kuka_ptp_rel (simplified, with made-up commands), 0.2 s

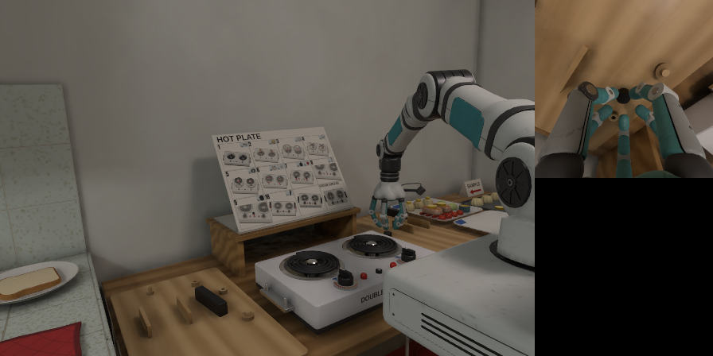R joints 30 63 56 1 62 -110, 673 -355 58, 0 1 -100, 19 98 1, 38, tips 0 -27 147, 25 -8 147, 16 22 147, -16 22 147, -26 -8 147. Torso joints 694. Base. Camera -159 554 446, 87 -47 -18, -48 -87 -5

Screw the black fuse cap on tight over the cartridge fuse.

PTP_REL {A1 -0.23, A2 0.84, A3 -0.17, A4 -0.49, A5 -0.86, A6 0.45}
GRIP(37.5)
